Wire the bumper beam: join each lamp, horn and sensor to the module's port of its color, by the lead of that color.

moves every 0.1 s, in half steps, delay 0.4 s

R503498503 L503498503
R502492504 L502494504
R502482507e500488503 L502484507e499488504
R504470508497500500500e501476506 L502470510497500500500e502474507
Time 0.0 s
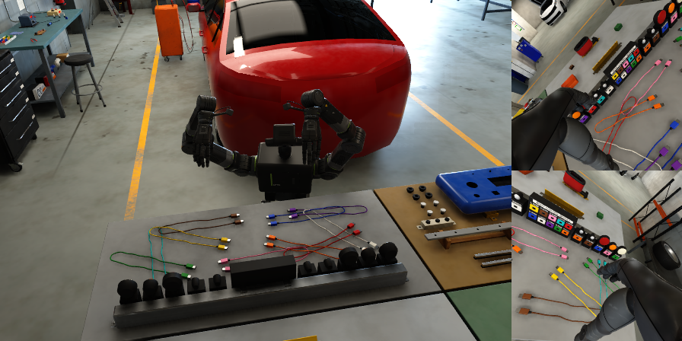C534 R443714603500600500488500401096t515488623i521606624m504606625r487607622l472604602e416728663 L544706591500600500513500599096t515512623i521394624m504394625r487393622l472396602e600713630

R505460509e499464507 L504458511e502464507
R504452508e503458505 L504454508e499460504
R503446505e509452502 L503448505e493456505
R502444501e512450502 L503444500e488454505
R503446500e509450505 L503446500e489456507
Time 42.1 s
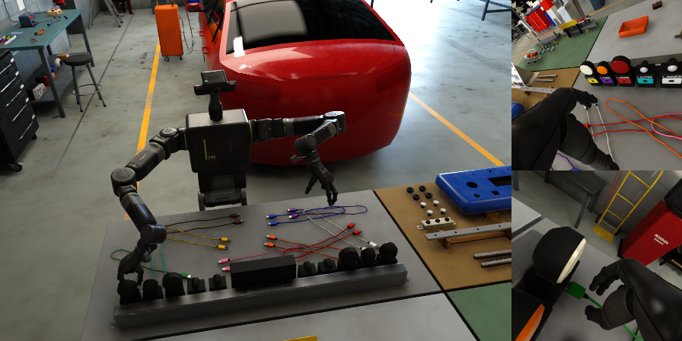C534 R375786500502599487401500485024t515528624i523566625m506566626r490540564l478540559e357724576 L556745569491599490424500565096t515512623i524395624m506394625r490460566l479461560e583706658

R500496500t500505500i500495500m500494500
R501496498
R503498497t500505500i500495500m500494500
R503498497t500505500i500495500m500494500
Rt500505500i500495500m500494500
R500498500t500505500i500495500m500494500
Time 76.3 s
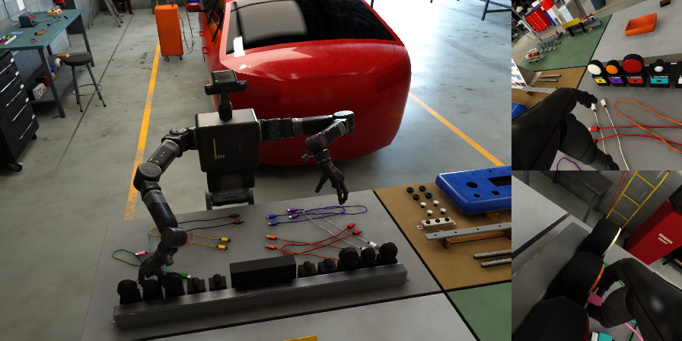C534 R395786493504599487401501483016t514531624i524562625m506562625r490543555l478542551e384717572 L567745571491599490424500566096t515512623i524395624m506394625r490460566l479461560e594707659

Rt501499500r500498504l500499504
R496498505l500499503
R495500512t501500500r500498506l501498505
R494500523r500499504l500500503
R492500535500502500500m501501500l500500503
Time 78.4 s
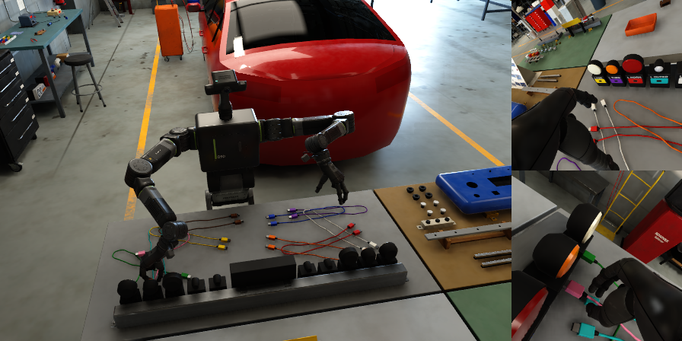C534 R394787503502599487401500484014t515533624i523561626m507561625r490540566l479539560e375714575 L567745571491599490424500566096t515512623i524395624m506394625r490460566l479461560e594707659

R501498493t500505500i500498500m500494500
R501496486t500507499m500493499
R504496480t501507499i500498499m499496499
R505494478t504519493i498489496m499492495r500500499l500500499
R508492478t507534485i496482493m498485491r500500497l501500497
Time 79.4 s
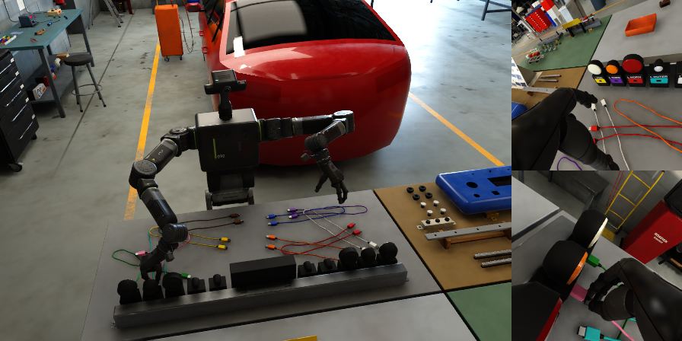C534 R394786500501599488401500485000t511538625i525552626m506552626r490540564l479539558e380715573 L566745572491599490425500566096t515512623i524395624m506394625r490460566l479461560e594707659

R506500505r500500497l500500498
Rt509541478l500500498
Rt508539480i494480491m497481489r500501498l500501498
Rt509540479i494480490m497480488
Rt509541478i493479490r499501499
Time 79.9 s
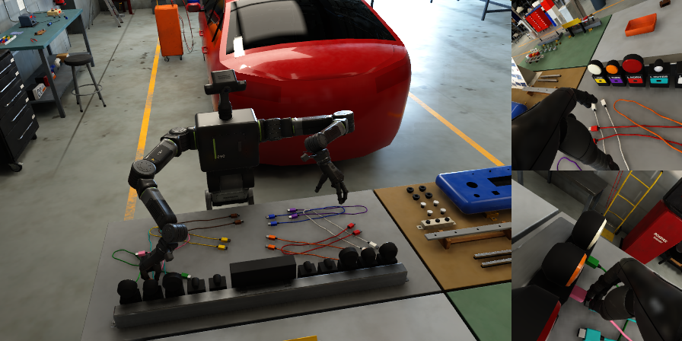C534 R394786499501599487401499485000t511539625i524551626m507551626r490540560l479540554e379715573 L566745571491599490424500566096t515512623i524395624m506394625r490460566l479461560e594707659

Rt508538481i494481491m497481489
R506500499t506525489i497491496m498491494r500500501l500500501
Rt504499498i499509500m499510499r500500504l501499505
Rt504480499i500522500m500523499r500499504l500499504
Rt505476500i501519499m501526500r500499507
Rt502477500i501523498l500500502
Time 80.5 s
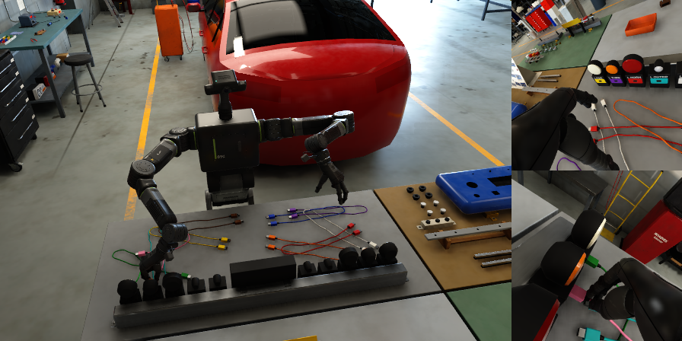C534 R394786500501599487401499485000t511539625i525551626m507551626r490541557l479541552e378715574 L566745571491599490424500566096t515512623i524395624m506394625r490460566l479461560e594707659

Rt500491500i499511499m500506500r500501503
Ri499504500r500500501l500500502
Rt500501500l500500502
hold
Rt500501500i500499500
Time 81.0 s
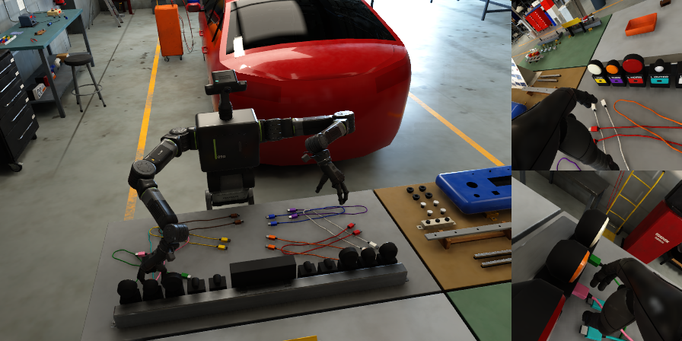C534 R395786499502599487401500484045t516517624i525576625m506577625r490540565l479540557e379715573 L567745571491599490424500565096t515512623i524395624m506394625r490460566l479461560e594707659

Rl500499501
hold
R499496502
R497494503l501500500
R498480509
R494464516
R489444529500496500500
R480432540500490500500
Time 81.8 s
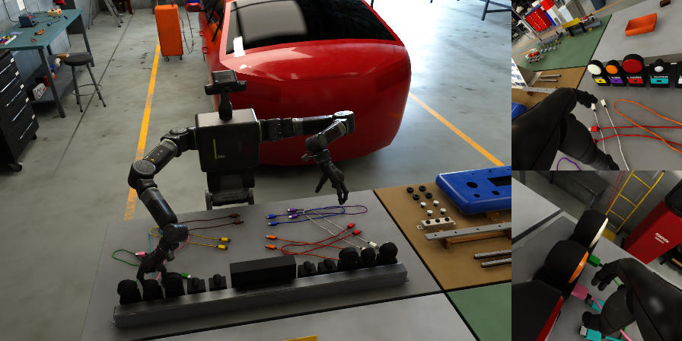C534 R395786499502599487401500484045t515517624i524577625m506576625r490540566l478539560e378715574 L567745571491599490424500566096t515512623i524395624m506394625r490460566l479461560e594707659

R462438539501478498500
R443456531501466498500
R428476521500454500500
R422486513500446500500
R420492509500442500500
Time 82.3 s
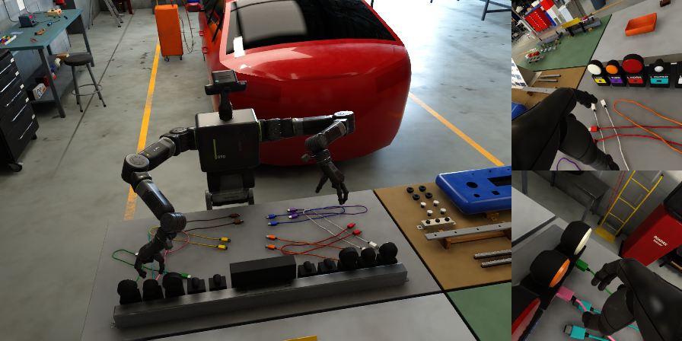C534 R393776505502599486402499481045t515517624i524577625m506576625r490540566l479539559e370708577 L567745571491599490424500566096t515512623i524395624m506394625r490460566l479461560e594707659

R419492511500442500500
R419490511500442500500
R421490510500442500500
R423490509500444500500
R430492507500448500500
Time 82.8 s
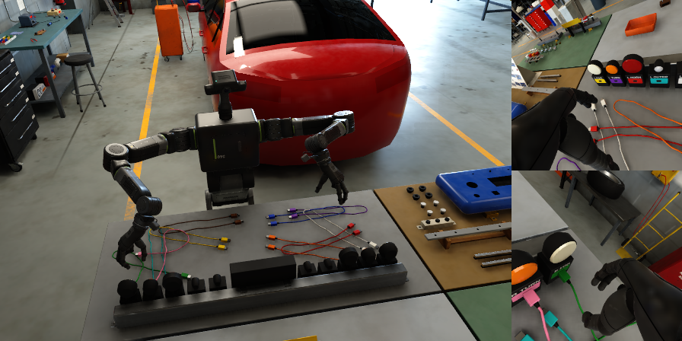C534 R375769510508599489418500443045t515517624i524577625m506576625r490540566l479539559e347705593 L566745571491599490424500566096t515512623i524395624m506394625r490460566l479461560e594707659

R446492505500462500500
R465494505499474502500
R485496503
R497498500500496500500
hold
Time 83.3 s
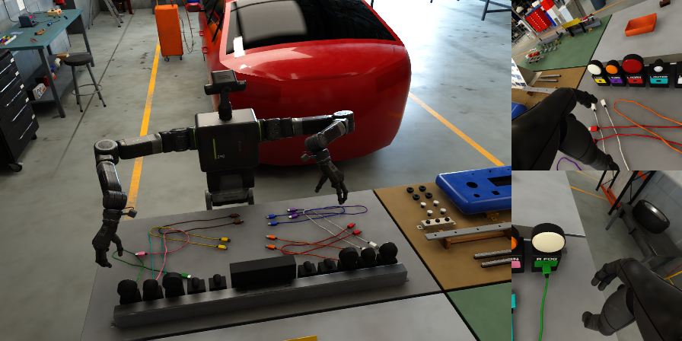C534 R355767512512599494455500410045t515517624i524577625m506576625r490540566l479539559e333710611 L566745571491599490424500566096t515512623i524395624m506394625r490460566l479461560e594707659

hold
hold
hold
hold
R503498503
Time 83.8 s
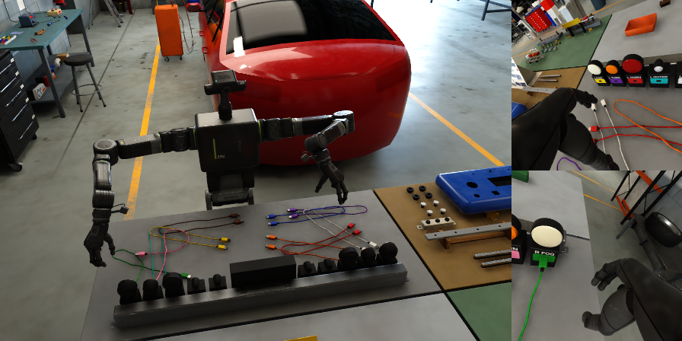C534 R351767513513599495466500406045t515517624i524577625m506576625r490540566l479539559e331711614 L566745571491599490424500566096t515512623i524395624m506394625r490460566l479461560e594707659

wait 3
B500502500
B500510500
B500521500
B500533499
B500543499
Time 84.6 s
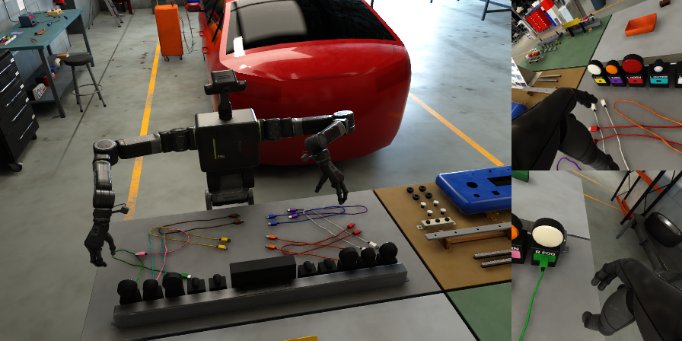C534 R351767513513599496466500406045t515517624i524577625m506576625r490540566l479539559e331711614 L566745571491599490424500566096t515512623i524395624m506394625r490460566l479461560e594707659

B500551499
B500557499
B500560499
B500562499
B499563499
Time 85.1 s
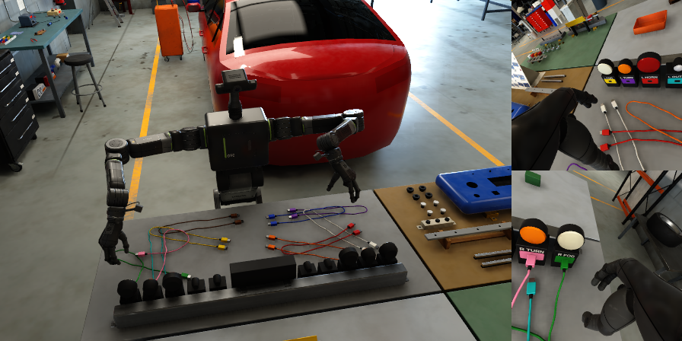C534 R367767516513599496466500406045t515517624i524577625m506576625r490540566l479539559e344711616 L582745573491599490425500566096t515512623i524395624m506394625r490460566l479461560e607707662

B499560499
B500557500
B500550500
B500542499
B500533499
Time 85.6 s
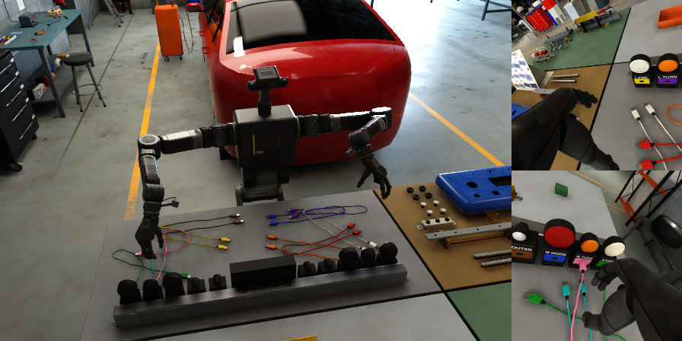C534 R399767521513599496466500406045t515517624i524577625m506576625r490540566l479539559e376711622 L614745578491599490425500566096t515512623i524395624m506394625r490460566l479461560e640707666

B500523500
B500511500
hold
hold
hold
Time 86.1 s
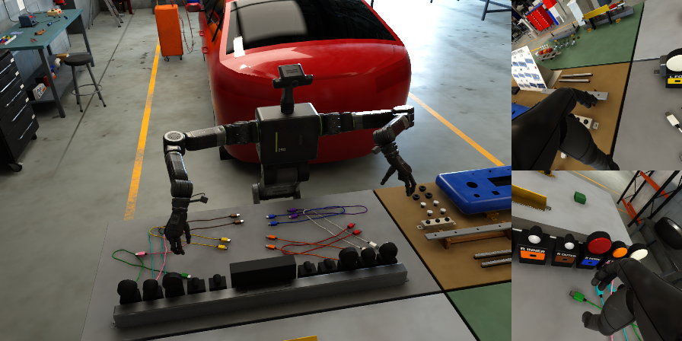C534 R423766525512599495465500406045t515517624i524577625m506576625r490540566l479539559e402711626 L639745582491599490425500566096t515512623i524395624m506394625r490460566l479461560e665706669

hold
hold
hold
hold
hold
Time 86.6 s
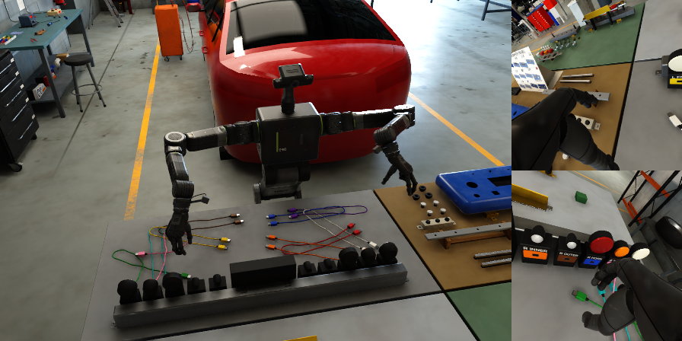C534 R423767525513599495465500406045t515517624i524577625m506576625r490540566l479539559e404711627 L639745582491599490425500566096t515512623i524395624m506394625r490460566l479461560e668707670

R498500499
R492510494
R485524487
R475544477
R467556468
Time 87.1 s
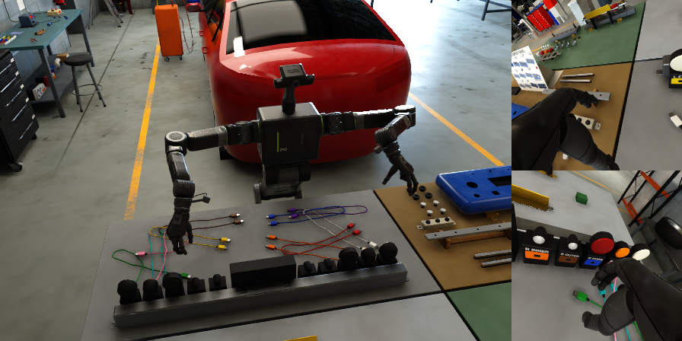C534 R424767525513599495466500406045t515517624i524577625m506576625r490540566l479539559e404711627 L639745582491599490425500566096t515512623i524395624m506394625r490460566l479461560e668707670

R469550472
R477534481
R489516491
hold
hold
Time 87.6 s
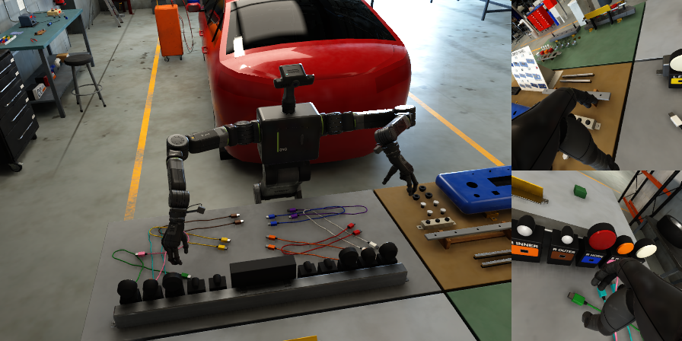C534 R418777520513599496466500406045t515517624i524577625m506576625r490540566l479539559e407713622 L639745582491599490425500566096t515512623i524395624m506394625r490460566l479461560e668707670

hold
hold
R508524496500496500500t500505500i500495500m500495500
R518552491500492500500
R518564491500492500500m500495500
R514556493t500504500i500496500m500495500
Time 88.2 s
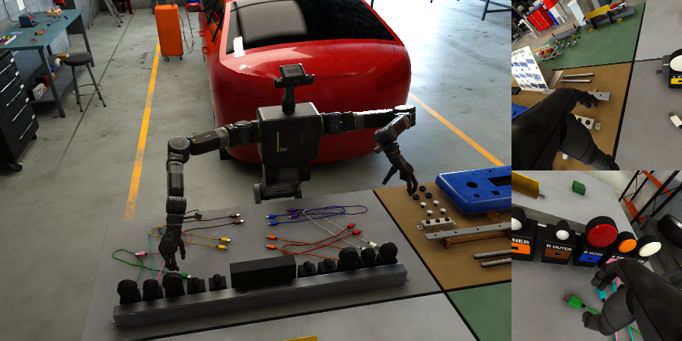C534 R416780518513599495466500406045t515517624i524577625m506576625r490540566l479539559e408714620 L639745582491599490425500566096t515512623i524395624m506394625r490460566l479461560e668707670

R507538498i500496500m500495500
R503520500t500503500i500496500m500495500
R499506502t499504500i500496500m500495500
Ri500496500m500495500
R502500501t500504500i500496500m500495500
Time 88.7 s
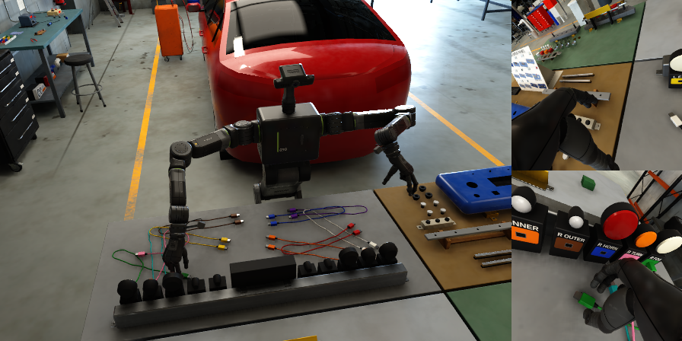C534 R418792516513599496470500405034t515522624i524571625m506570625r490540566l479539559e411718615 L639745582491599490425500566096t515512623i524395624m506394625r490460566l479461560e668707670

Rt500504500i500496500m500495500
R502506501t500504500i500496500m500495500
R500508503t500504500i500495500m500495500
R500506503t500499500i500495500m500501500
R500504503i500495500m500501500
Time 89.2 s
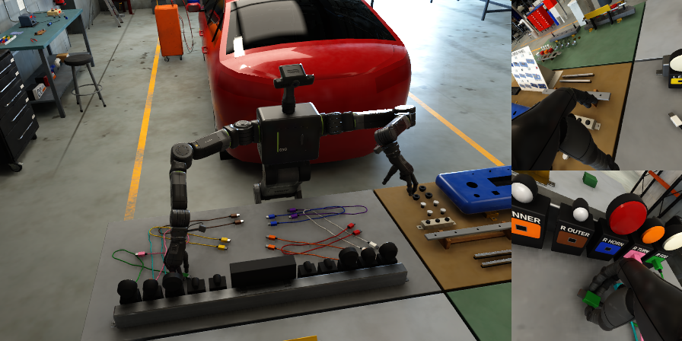C534 R419795516513599496470500405022t515527624i524565625m506563625r490540566l479539559e412719615 L639745582491599490425500566096t515512623i524395624m506394625r490460566l479461560e668707670

R500504503t500503500i500499500m500499500
R500502503t501509498m500497499r500501499l500500499
Rt501514497i499498499m500495499r500500497l500500497
Rt501514496i499496498m500494498
Ri499494498r500500497
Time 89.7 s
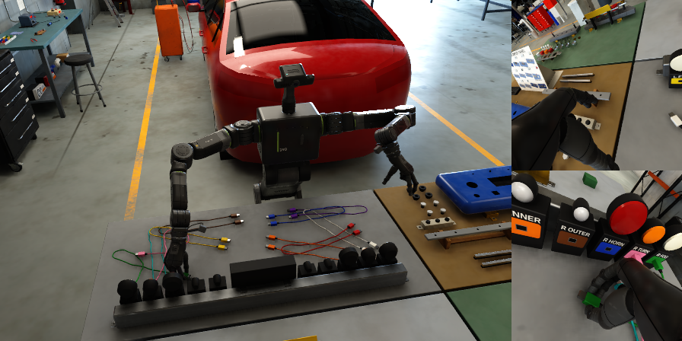C534 R419795516513599495470500405017t515528625i524559626m506560625r490540566l479539559e412719614 L639745582491599490425500566096t515512623i524395624m506394625r490460566l479461560e668707670

R500498503t501519494i498491496m499490496r500500497l501501498
R500492503t502526490i498487495m499486494l501501498
R503472503t503527490r500500497l501501498
R506442502498504499500r500500497l500500498e490476515
R513414506496512499500l500500498e486462520
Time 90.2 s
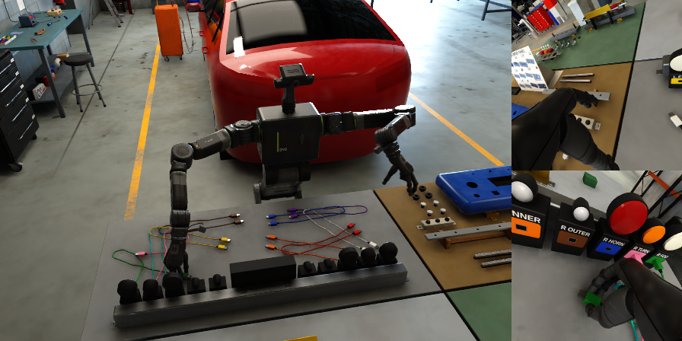C534 R419795516513599496470500405014t515531624i524560625m507559625r490540563l479539557e412719614 L639745582491599490425500566096t515512623i524395624m506394625r490460566l479461560e668707670

R524392512496522499500r500501498l500500498e484462526
R541384516494534498500e490466518
R557392519494542498500e499464507
R580414525496548499500t503527489r499501499l500501499e510468490
R604448531498548499500e526472469
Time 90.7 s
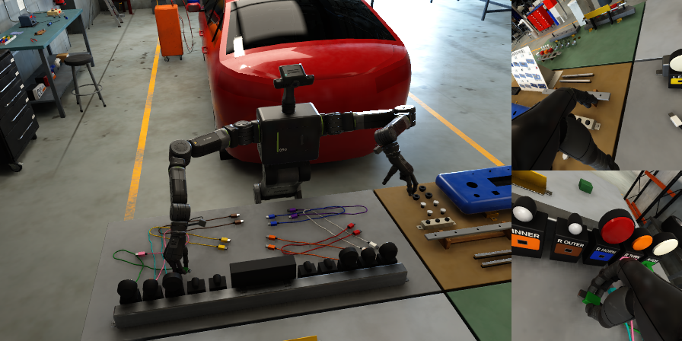C534 R420785516513599494466499406012t515531624i524559625m507559625r491540559l479540553e410715617 L639745582491599490425500566096t515512623i524395624m506394625r490460566l479461560e668707670

R623474537500548497500e541474451
R633490540501548498500m498486493r500501499l500501499e559470435
R632502542503548497500e575472425
R630514540504550498500
R617534537506550499500
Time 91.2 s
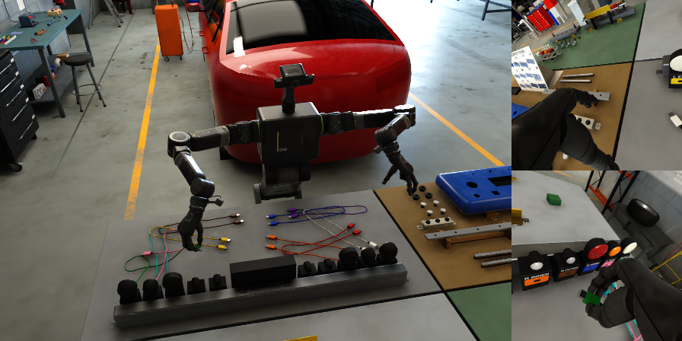C534 R437762522511598485434496425012t515532624i524559625m508559625r490541557l479541552e410707618 L639745582491599490425500566096t515512623i524395624m506394625r490460566l479461560e668706670

R597562531508550499500
R567570522508544499500
R541558513508532499500
R519536508506518499500
R506516505501508498500
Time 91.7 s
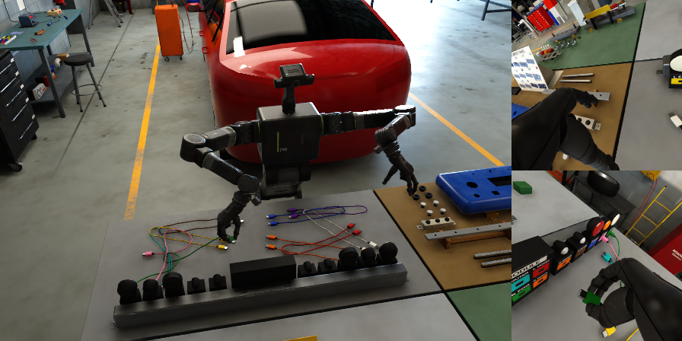C534 R469764531505598482408498460012t515532624i524559625m507559625r490542556l478542551e430701599 L640745582491599490425500566096t515512623i524395624m506394625r490460566l479461560e668706670

hold
hold
hold
hold
hold
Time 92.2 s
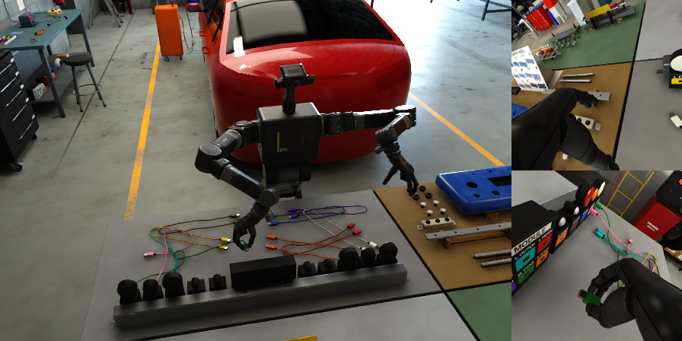C534 R480776534502599486401499484012t515532624i524559625m507559625r490542556l478542551e443707590 L640745582491599490425500566096t515512623i524395624m506394625r490460566l479461560e668707670

hold
R496498502
hold
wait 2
R499502494
R501510483
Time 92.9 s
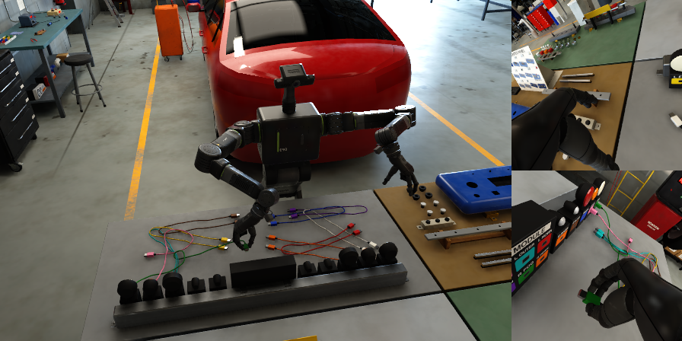C534 R479776534502599486401500484012t515532624i524559625m507559625r490542556l478542551e443707590 L640745582491599490425500566096t515512623i524395624m506394625r490460566l479461560e668707670

R504520467502500501500
R504526451
R506532443500498500500t504526490m498485493r500501499
R506534440
R505528447
R503520459
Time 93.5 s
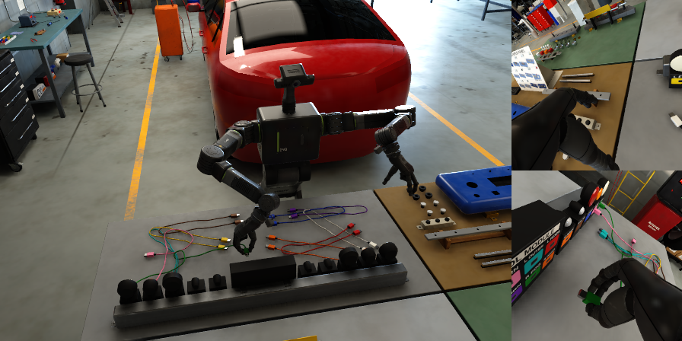C534 R480779529501599487401499484012t515532624i524559625m507559625r490542556l478542551e446709589 L640745582491599490425500566096t515512623i524395624m506394625r490460566l479461560e668707670

R502510473
R501504486
hold
hold
hold
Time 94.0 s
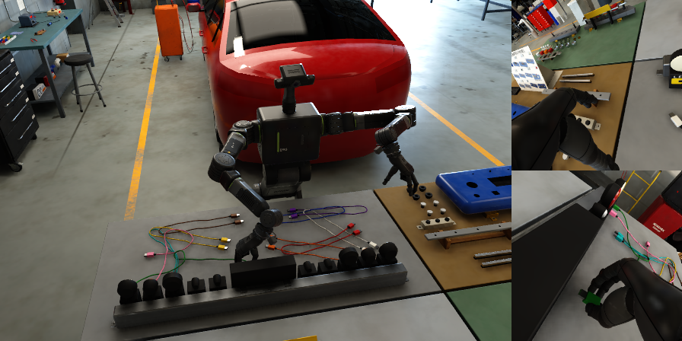C534 R482787516502599487401499483012t516532624i524559625m506559625r490543555l478542551e457715584 L640745582491599490425500566096t515512623i524395624m506394625r490460566l479461560e668707670

R498498496500496500500
R500498487500494500500
R503498481500492500500
R504498480500492500500
R503498481
R503498484
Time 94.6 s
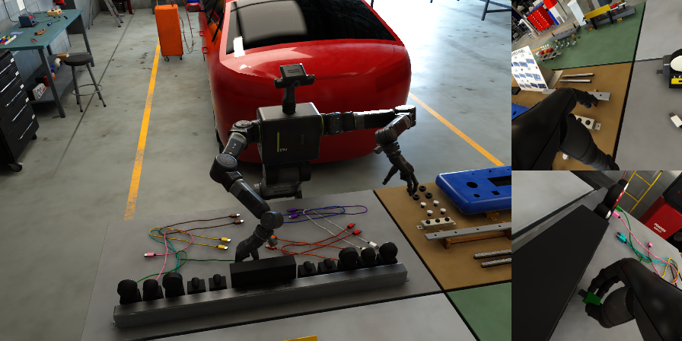C534 R482787514502599487402499482012t516532624i524559625m506558625r490543555l478542551e459716584 L640745582491599490425500566096t515512623i524395624m506394625r490460566l479461560e668707670

R502498488
R501498493
hold
hold
R504498495496500499500
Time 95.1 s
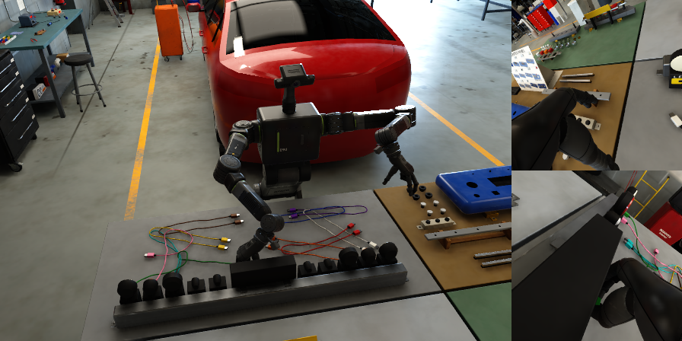C534 R483788509502599488403499477012t516532624i524559625m505558625r490543555l478542551e463718583 L640745582491599490425500566096t515512623i524395624m506394625r490460566l479461560e668707670

R505498494493500499500
R505496494496500499500
R505496494500500500500
hold
R503496497501498498500
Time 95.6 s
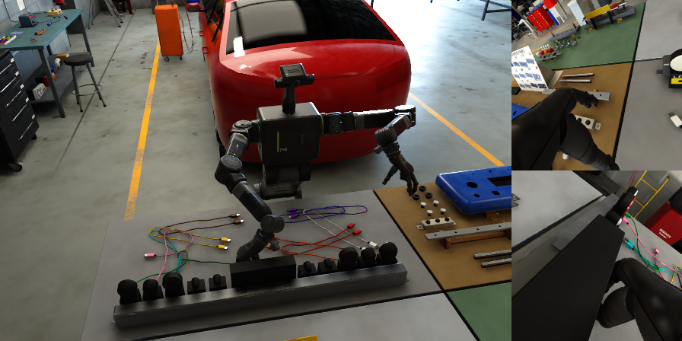C534 R483788508502599487403499478012t515532624i524559625m505558625r490543555l478542551e464718583 L640745582491599490425500566096t515512623i524395624m506394625r490460566l479461560e668707670

hold
hold
Rt503526490i497487495m500486493
hold
hold
